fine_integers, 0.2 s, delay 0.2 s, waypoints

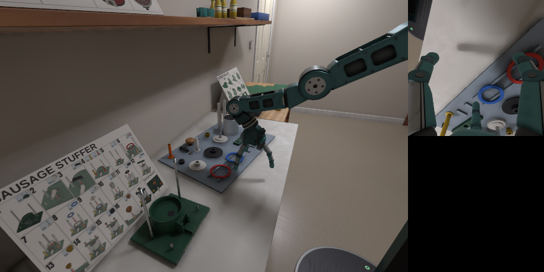R 538 23 922, 0 0 -100, 100 0 0, 148, tips 0 -84 153, 73 42 153, -73 42 153. Base. Camera 386 712 1414, 42 -78 -47, -89 -45 -5
53761,2299,92241,22214,22215,-1,14780,0,-8412,15255,7268,4196,15261,-7268,4196,15261,0,0,0

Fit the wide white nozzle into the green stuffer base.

54547,1977,92139,22999,21084,357,13303,0,-7212,15255,6268,3596,15261,-6268,3596,15261,0,0,0
